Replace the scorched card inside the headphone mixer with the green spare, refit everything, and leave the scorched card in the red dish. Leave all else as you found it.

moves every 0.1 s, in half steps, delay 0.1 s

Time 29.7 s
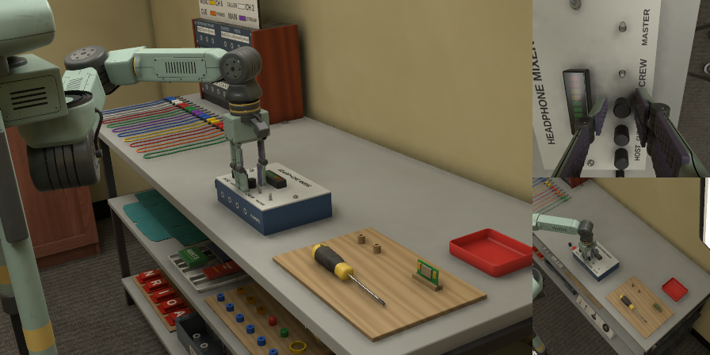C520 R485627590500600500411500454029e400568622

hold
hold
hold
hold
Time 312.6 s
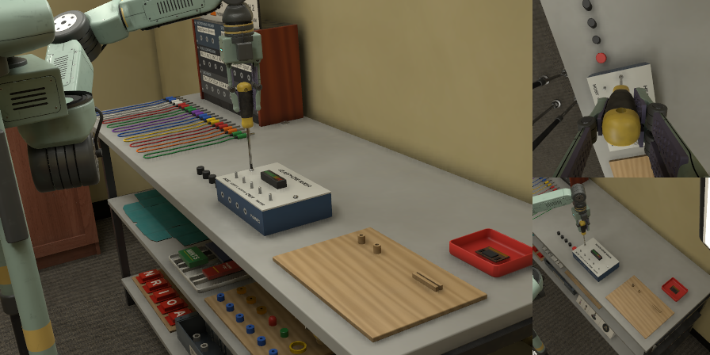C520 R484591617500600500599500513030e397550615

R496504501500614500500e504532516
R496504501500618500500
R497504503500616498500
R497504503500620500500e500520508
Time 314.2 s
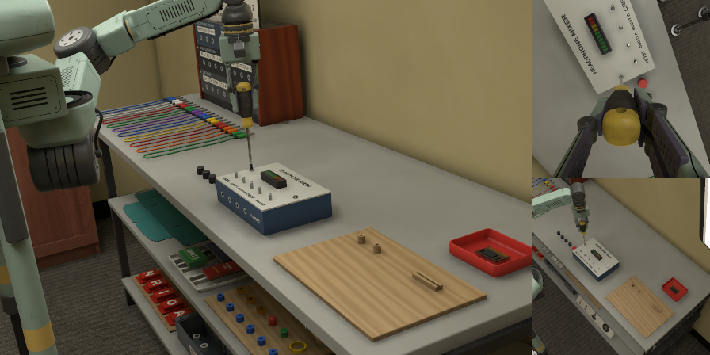C520 R484591619500600500400500508030e398558618

R506504499500620500500e504504501
R505504497500620500500e502496500
R503504497500618500500
R503502495500610498500e506522509
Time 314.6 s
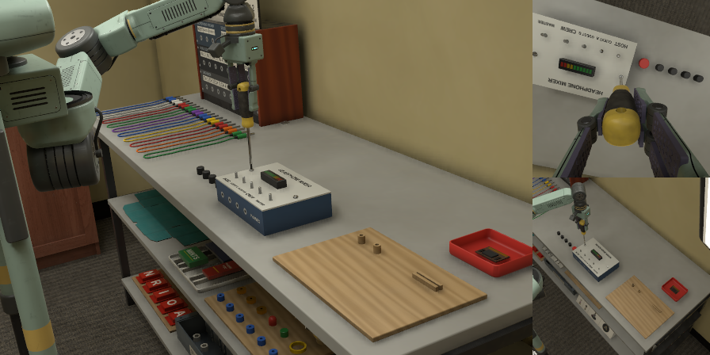C520 R485591619500600500451500587030e400559619

R501498498500564498500
R500494500500506500500
R499494502500450500500
R499496502500406500500
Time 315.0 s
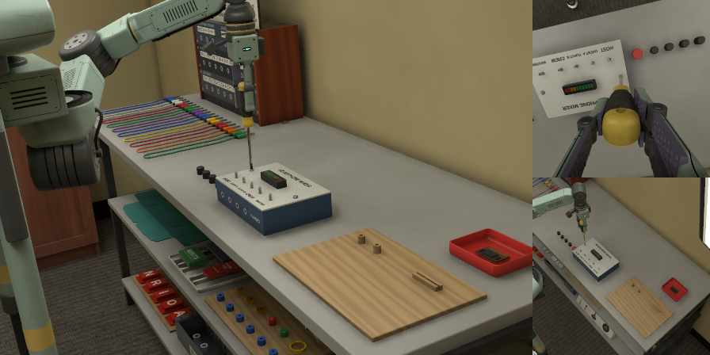C520 R485590618500600500462500592030e400559619

R497498503500388500500
R497498503500386500500
R496500501500386500500e487472487
R494500501500386500500
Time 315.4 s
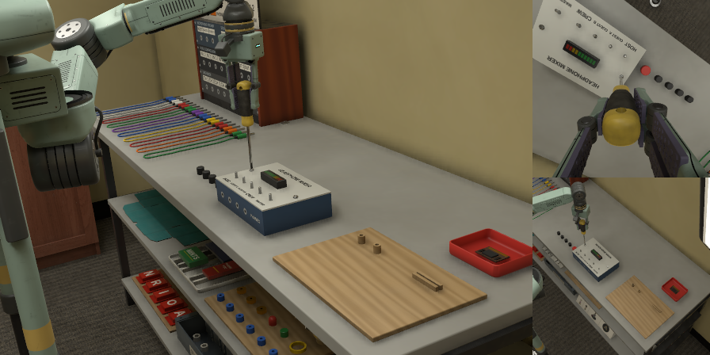C520 R485590619500600500405500532030e397552616

R494500501500386500500e492484492
R496498499500386500500e494490493
R495500497500384500500e498502500
R495500497500384500500
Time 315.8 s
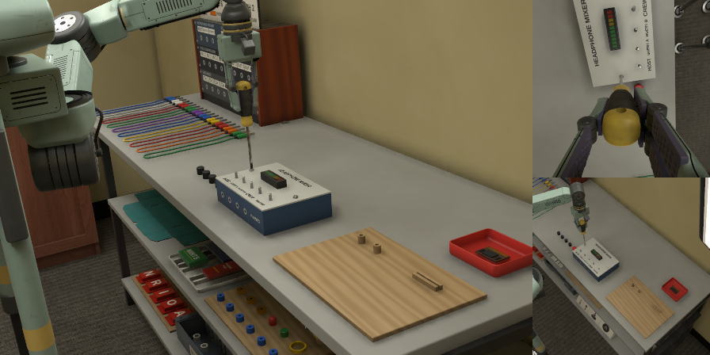C520 R484590619500600500409500459030e396549614

R497500497500384500500e498498499
R499498496500386500500e500502500
R501500496500388500500e502502501
R499500496500386500500e502502501
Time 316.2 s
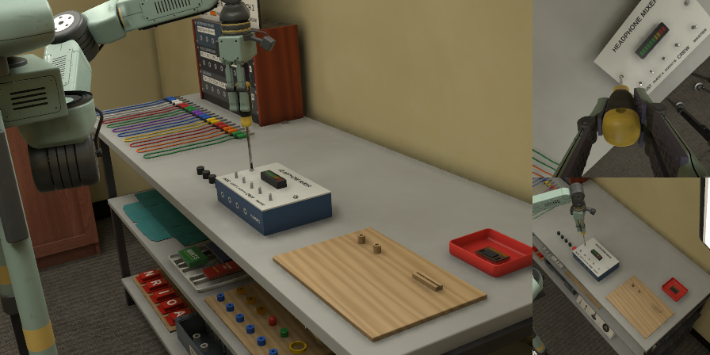C520 R483590618500600500482500402030e395549614

R501498496500384500500e502502501
R501500496498384500500e503506503
R503500495500386500500e504502501
R503500497500384500500e504498499
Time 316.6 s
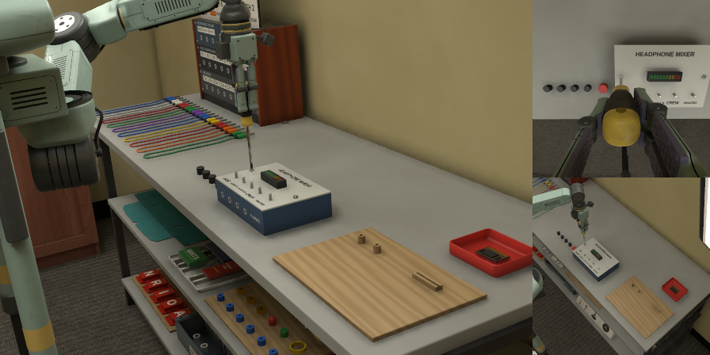C520 R483590617500600500555500416030e395549614

R503498497500386500500e504502501
R504500499500384500500e504496499
R504500499500386500500e504500501
R504500499500394500500e503494497
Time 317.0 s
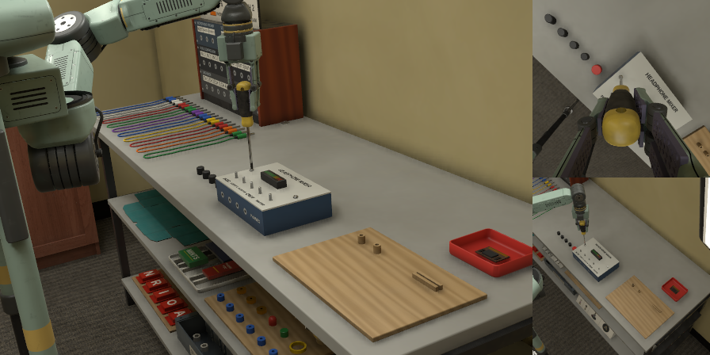C520 R484590617500600500600500498030e396549614

R502504501500434500500
R500508502
R500506500500496500500
hold
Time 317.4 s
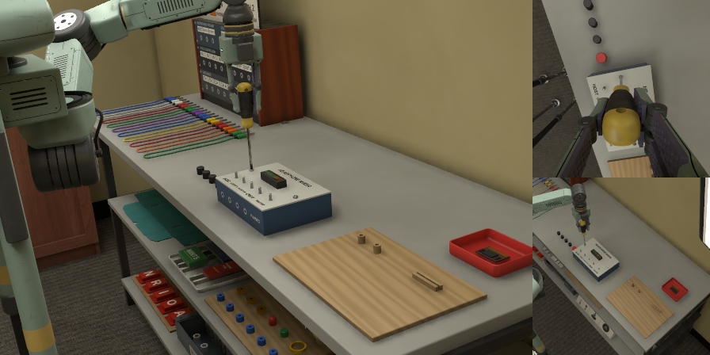C520 R485591617500600500596500527030e396548614

hold
R498504500500548500500
R496504501500596500500
R496504501500612500500
